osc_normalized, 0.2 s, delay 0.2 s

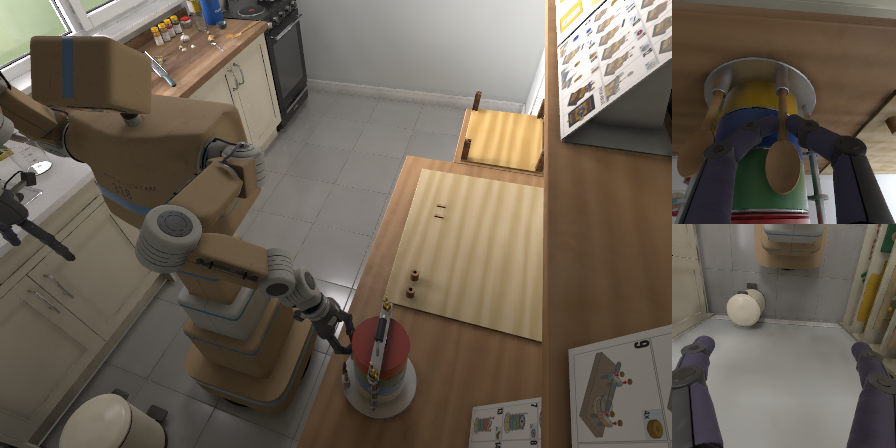R 344 -29 393, 0 0 -100, 0 100 0, 126, tips 0 -74 146, 0 74 147. L 228 591 93, -4 45 -89, -100 -8 1, 3, tips 0 9 145, 0 -11 146. Base. Camera 601 738 957, -62 -26 -74, -31 95 -7

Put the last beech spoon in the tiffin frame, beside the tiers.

[0.000, 0.000, 0.000, 0.000, 0.000, 0.000, -1.00, 0.000, 0.000, 0.000, 0.000, 0.000, 0.000, 0.002, 0.004, -0.032, 0.000, 0.000, 0.000, 1.00, 0.000, 0.000, 0.000, 0.000, 0.000, 0.000, 0.000, 0.000, 0.000]
